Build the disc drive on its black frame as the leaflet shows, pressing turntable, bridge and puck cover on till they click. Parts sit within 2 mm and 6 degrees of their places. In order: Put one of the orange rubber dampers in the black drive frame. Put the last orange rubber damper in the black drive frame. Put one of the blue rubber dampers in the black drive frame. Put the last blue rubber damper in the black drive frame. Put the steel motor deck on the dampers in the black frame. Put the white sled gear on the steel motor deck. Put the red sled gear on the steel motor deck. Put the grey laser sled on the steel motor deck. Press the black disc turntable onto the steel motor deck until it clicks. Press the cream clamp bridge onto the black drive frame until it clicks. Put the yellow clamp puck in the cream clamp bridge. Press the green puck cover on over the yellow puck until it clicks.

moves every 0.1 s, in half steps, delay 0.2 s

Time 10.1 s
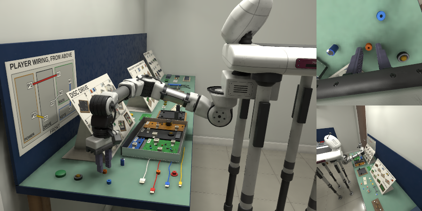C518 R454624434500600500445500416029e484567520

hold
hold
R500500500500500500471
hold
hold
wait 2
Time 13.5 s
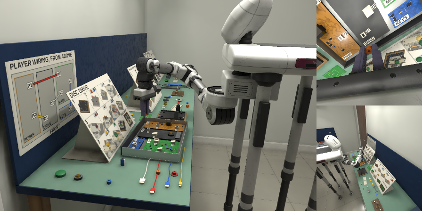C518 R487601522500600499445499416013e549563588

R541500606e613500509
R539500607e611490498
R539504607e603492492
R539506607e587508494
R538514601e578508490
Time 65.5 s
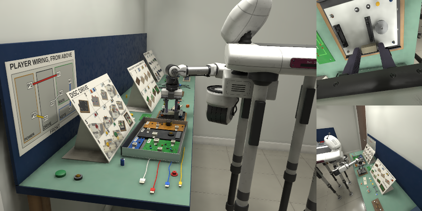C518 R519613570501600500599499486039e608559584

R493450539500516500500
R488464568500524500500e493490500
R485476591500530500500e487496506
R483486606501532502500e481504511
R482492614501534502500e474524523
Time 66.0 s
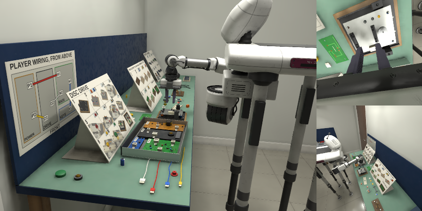C518 R516602582501600499596499471027e606555583

R482500614500534500500e468534529
R482504614502534499500
R483514611503532501500
R483524606503532501500
R484542594503532501500
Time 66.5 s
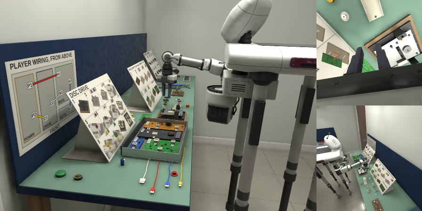C518 R512602608501600499584499446027e600559588

R488558573503530501500
R493560546501524502500
R496548524500516500500
R498528508502508499500
R498512501
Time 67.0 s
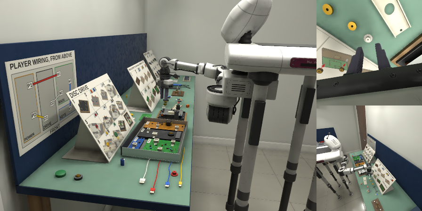C518 R509614627500600499568499427027e593565592

hold
hold
R504506500
R507514500
R505528501
R504538502
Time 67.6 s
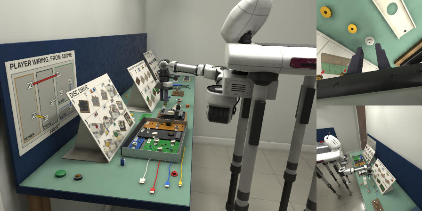C518 R510617627500600500567500426027e593566592

R501536502
R500528500
R500516500
R500510500
hold
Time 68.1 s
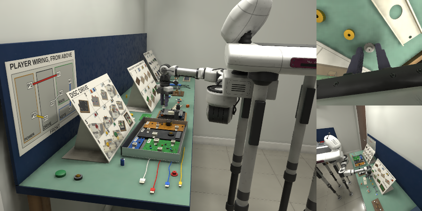C518 R510625627500600500567500426027e594569593

hold
R500500500500500500473
hold
hold
hold
hold
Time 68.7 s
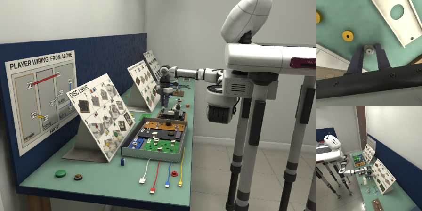C518 R510625627500600500567500426020e594569593

hold
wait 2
R500486500
R500470500
R501444497
R502424492e498470492
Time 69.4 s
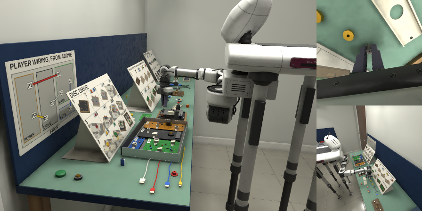C518 R510623627500600500567500426011e594568593

R509412476
R517416455
R528436430
R535458411
R539480399
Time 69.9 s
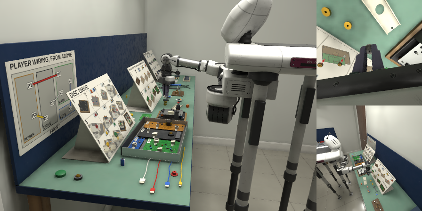C518 R513603619500600501567500426011e598559588

R541496394
R540512396
R536524406e551510476
R527538432
R516548460
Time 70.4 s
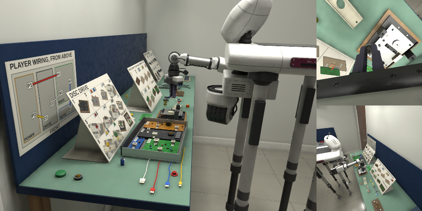C518 R523602596500600501567501426011e610555581

R506548482
R501536495
R500520500
hold
hold
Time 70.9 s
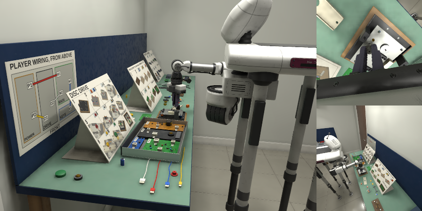C518 R526612588500600500567500426011e616560580

hold
R500502500
R500506500
R501508502
R501510502
R500510500
R500510500
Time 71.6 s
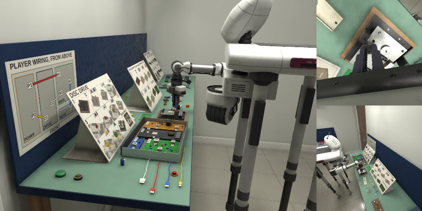C518 R526613588500600500567500426011e616560580

R500510500
R500510500
R500508500
hold
hold
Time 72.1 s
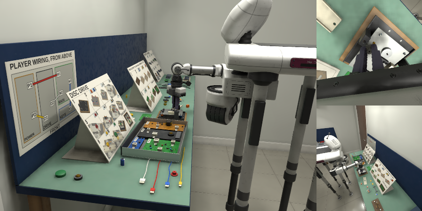C518 R526615588500600500567500426011e616561581

R500502500500500500514
R500502500500500500508
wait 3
R500500500
R500496500
R500486500
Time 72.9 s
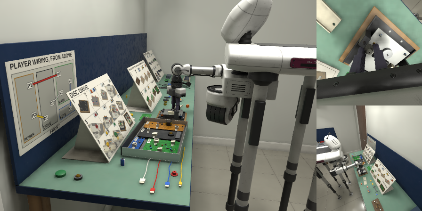C518 R526616588500600500567500426019e616561581

R500474500
R500456496500496500500
R497444488500492500507
R490448464500482500500
R482462439500472500500
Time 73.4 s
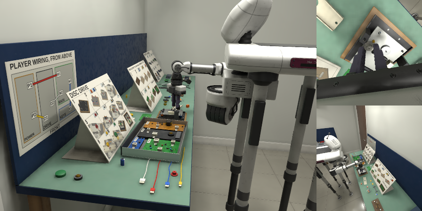C518 R526609588500600500568500427019e616558579

R476476418500464500500
R476486410500462500500e467494515
R474492403499462498500e459494520
R474498403499462498500
R474500403500460500500
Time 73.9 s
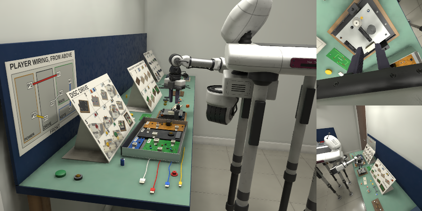C518 R521601570500600501585501448026e609555582

R474500403498460501500e433508531
R473500404498462501500e416520539
R473502404497462499500e409508532
R474500403499462498500e410484517
R478500401500460500500e405480509
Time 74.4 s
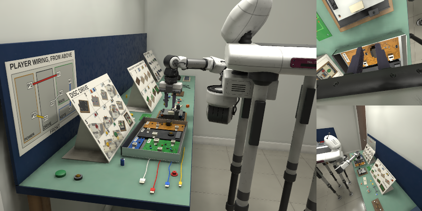C518 R514601545500600501598500480026e590555589

R480500402498460501500e388502512
R483502403498462501500e382506506
R485500402497462499500e382494494
R489500401500462500500e372500486
R494500401500460500500e372500474
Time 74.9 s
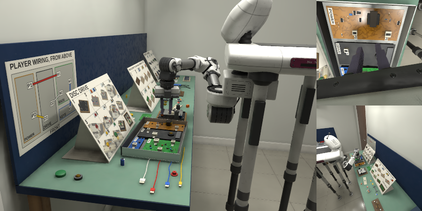C518 R509601520500600500599500515026e562552590

R497502402498460501500e371508464
R501500401497462499500e373506453
R504500399499462498500e382492440
R507500400500462500500e383498430
R510498400498462501500e385508422
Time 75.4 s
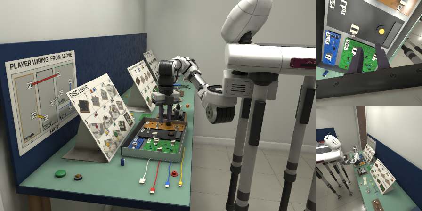C518 R508601495500600500588500547026e530552579

R511500402498460501500e399502414
R511500402500460500500e404504406
R511500402500462500500e407514397
R510500400497462499500e421512396
R512504399498462501500e439498395
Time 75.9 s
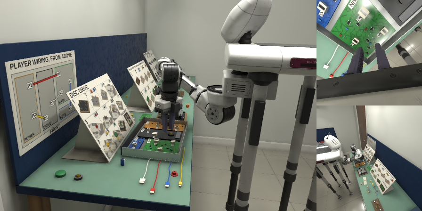C518 R511601469500600501566499575026e503553556

R513508401498462501500
R512518404498460501500e448522391
R508528409500460500500e446546392
R507546423500464500500e457550409
R507558442498468501500
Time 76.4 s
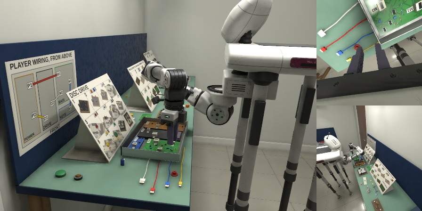C518 R514603446500600500540500591026e491554534

R504552467498474501500
R501538486498482501500
R498520497
hold
R498500501499500498500
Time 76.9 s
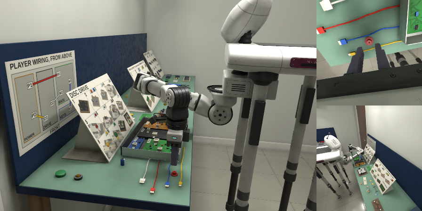C518 R515615433500600500515500599026e484564518

hold
R500500500500500500500
hold
R503506501
R501516502
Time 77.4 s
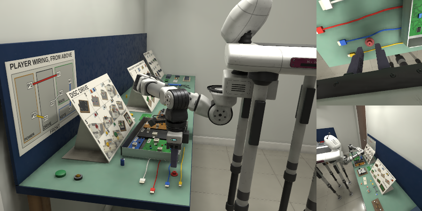C518 R515616433500600500514500599026e484564519

R500530500
R500538500
R500534500
R500524500
R500516500
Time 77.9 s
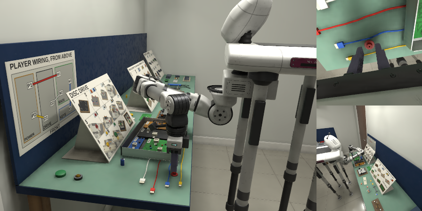C518 R516622434500600500514500599026e483566519

R500510500
hold
hold
R500500500500500500474
hold
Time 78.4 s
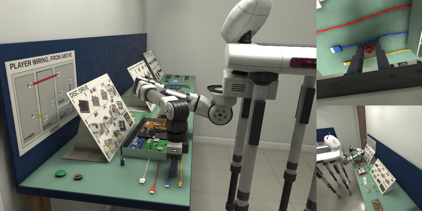C518 R516625434500600500514500599026e483567519

hold
hold
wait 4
R500486500
R500470500
R500442504e507480503
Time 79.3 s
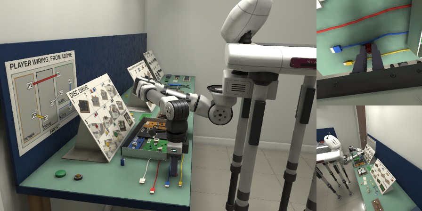C518 R516625434500600500514500599011e483567519

R502422511e511472510
R501414532e516468530
R504420556e519472554
R505438586e521490581
R505460605e525506599
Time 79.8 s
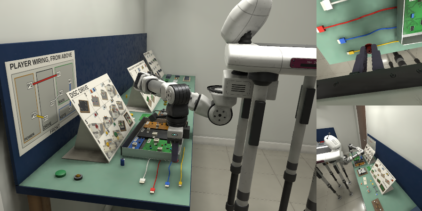C518 R516608438500600500514500599011e486560525

R504480615e533516613
R503492617e555502626
R506498618e570502628
R506500618e588502629
R504502619e606504630
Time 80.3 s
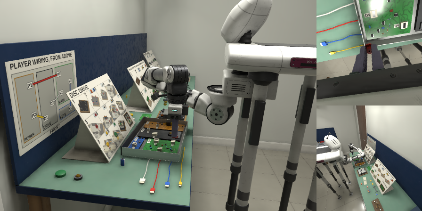C518 R516600465499600499514501599011e498562554

R504502619e619508620
R506502618e637510614
R506502618e656506600
R504500619e674502587
R506500618e679504565
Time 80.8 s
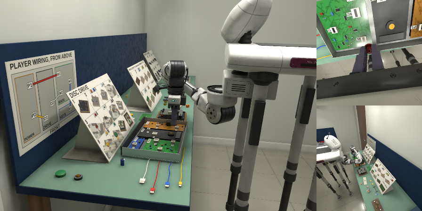C518 R517600495500600499514501599011e530564585

R505500616e680502543
R505500616e674500521
R503500617e667494502
R503500617e655488486
R503500617e634486475
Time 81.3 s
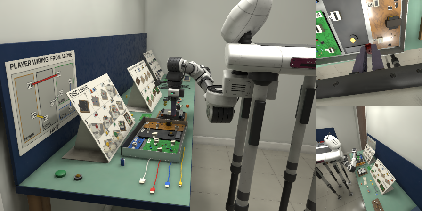C518 R518600525500600499514501599011e575565595

R503500617e610486469
R503500617e589490470
R503500617e574484467
R501502618e552496478
R501504618e538496482
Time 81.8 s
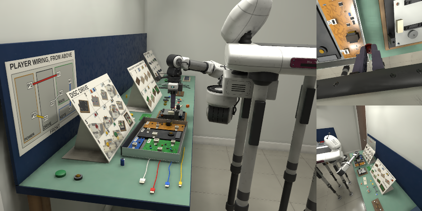C518 R519600555500600499514501599011e603562588

R502510616e528494485
R503518610503500501500e518502491
R502532585
R499544557
R497542525
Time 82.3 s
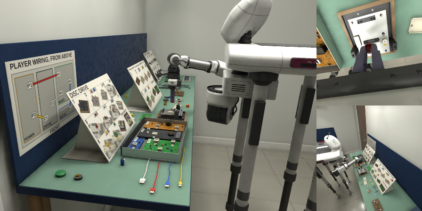C518 R521603583500600500514501599011e610564585

R496534509
R498520501
hold
hold
hold
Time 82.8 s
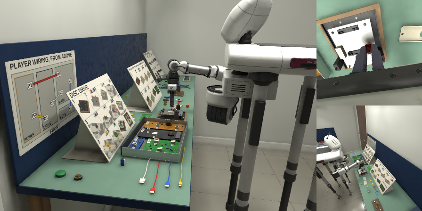C518 R520611588500600500514500599011e610567586

R500502500
R500506500
R500508500
R498510501
R498510501
R500510500
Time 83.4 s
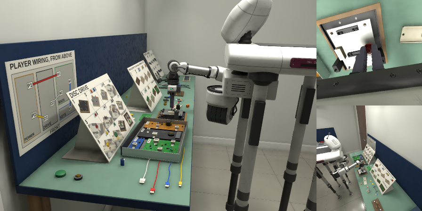C518 R520612588500600500514500599011e610568586

R500510500
R500512500
hold
R500504500
hold
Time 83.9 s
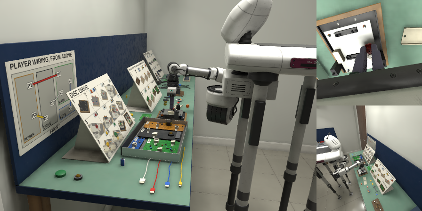C518 R520615588500600500514500599011e610569587

hold
R500502500500500500514
R500502500500500500508
hold
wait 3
R500492500
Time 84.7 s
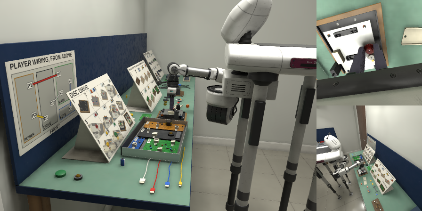C518 R520615588500600500514500599019e610569587

R500480500
R501464502500502500500
R502450508500508500500
R507448526500516500519
R513458553500528500500
R517472574500536500500
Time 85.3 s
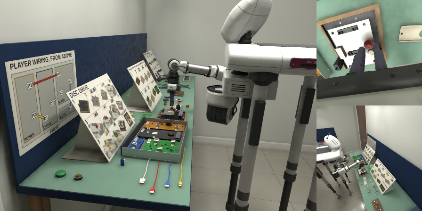C518 R520607590500600500518500598019e610565585

R520482586500538500500
R522490590500538500500
R523496592500540500500
R523498592502540499500
R523500592502538499500
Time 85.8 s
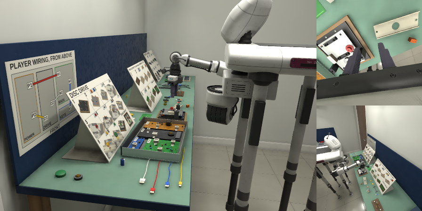C518 R525601610500600500547500588038e610562584

R523500592502538499500
R522498590500540500500
R522498590502540499500
R520500591503538501500
R521504593503538501500
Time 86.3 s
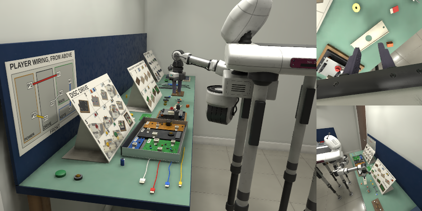C518 R530601631500600499573500569038e607561586

R521508593502540499500
R522514590500540500500
R520524586500538500500
R517540578502538499500
R513556564502538499500
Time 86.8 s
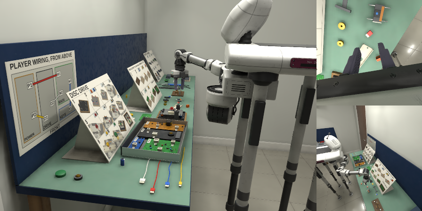C518 R536603656501600499593500537038e594563591

R510560543503532501500
R505550523503522501500
R500530507502512499500
R498512501500506500500
hold
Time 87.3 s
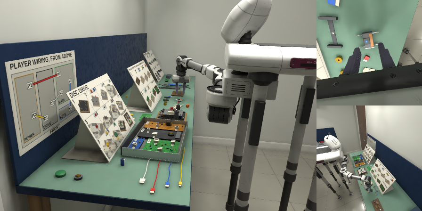C518 R539615668501600500599499511038e590569594

R500500500
hold
R498504501
R497510499502502499500
R496522498
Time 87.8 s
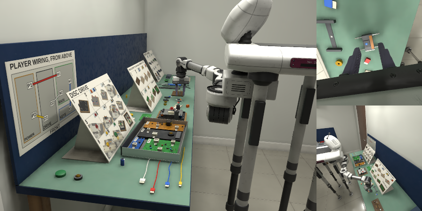C518 R539616668501600499600499509038e590570594

R499536498500504500500
R500540500
R500532500
R500518500
R501512502
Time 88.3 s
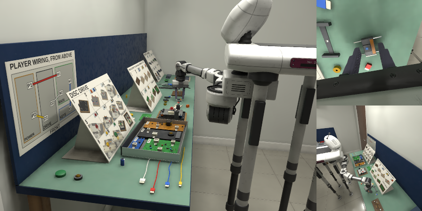C518 R538624667501600500600499507038e591573594

hold
R500504500
hold
R500500500500500500462
hold
hold
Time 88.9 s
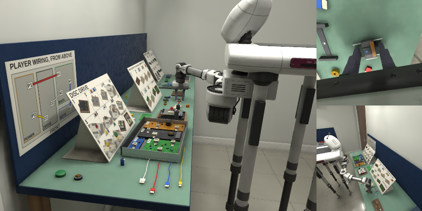C518 R538626668501600500600499507038e592574595

hold
hold
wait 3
R500488500
R500472500500498500500
R499454498500494500500
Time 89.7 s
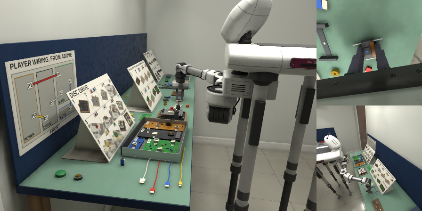C518 R538626668501600500600499507025e591574595

R499446498500488500500
R499446494500476500500
R497452490500466500500
R495456484500462500500
R494460478500462500500
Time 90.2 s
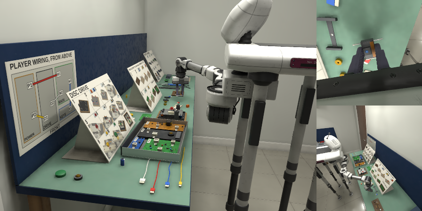C518 R538615667501600500599499516025e590569594

R494466471500462500500
R491470466500460500500
R489476462500460500500
R490480460499462498500
R490484457499462498500
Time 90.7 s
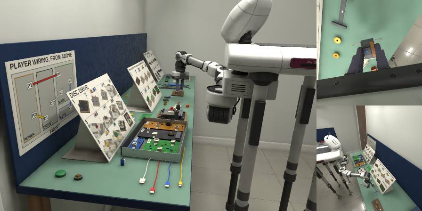C518 R536605661501600501588499548025e593564592

R487488456500462500500
R487490456500462500500
R486494454498462501500
R486496454498462501500
R486498454498462501500
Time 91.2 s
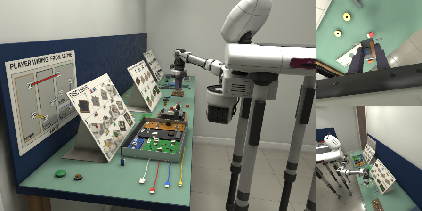C518 R534601650501600501566499575025e598562589

R489498455500460500500
R489500455500460500500
R488500453499462498500
R486500454499462498500
R486500454500462500500
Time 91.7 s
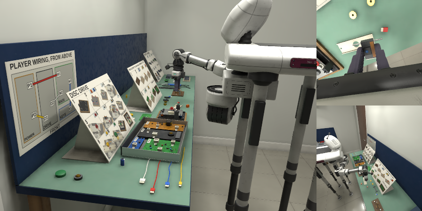C518 R530601637500600501533499594025e604563587

R489502455498462501500
R489500455498462501500
R487500456499462498500
R486500454500462500500
R486500454500460500500e507496496
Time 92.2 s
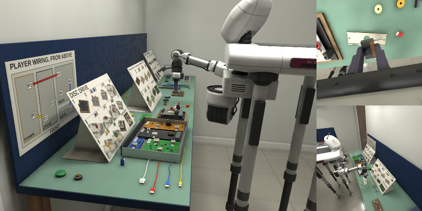C518 R527601626500600501500499600025e607564587

R488500453500462500500e510482489
R488500453499462498500e505484492
R486502454497462499500e501494497
R486500454498462501500
R486498454500462500500
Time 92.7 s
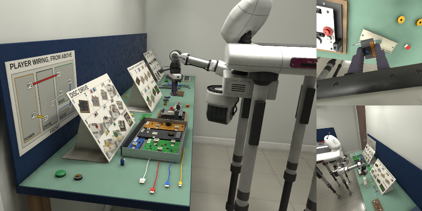C518 R524601614500600501466499594025e608562585

R489500455500460500500
R487502456500460500500
R486502454498462501500
R488502453499462498500
R488502453499462498500e497492499
